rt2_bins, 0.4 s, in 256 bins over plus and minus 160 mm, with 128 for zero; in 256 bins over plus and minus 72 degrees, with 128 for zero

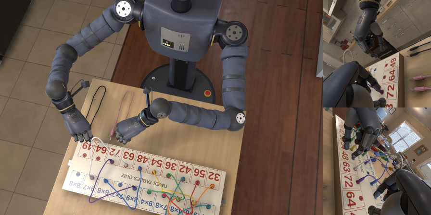R 609 -204 133, 30 15 -94, 50 82 29, 9, tips 15 30 124, 15 64 126, 6 43 74, -10 40 66, -22 39 60. L 563 -66 129, 27 -11 -96, -51 83 -24, 8, tips 15 -30 124, 15 -63 126, 6 -44 74, -10 -40 66, -21 -39 60. Base. Camera 842 189 1291, -35 -13 -93, -31 95 -1

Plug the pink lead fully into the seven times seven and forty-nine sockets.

0 83 126 98 94 98 170 231 128 128 128 128 128 128 128 128 128 128 128 128 128 128 128 107 99 95 159 97 93 233 128 128 128 128 128 128 128 128 128 128 128 128 128 128 128 128 128 128
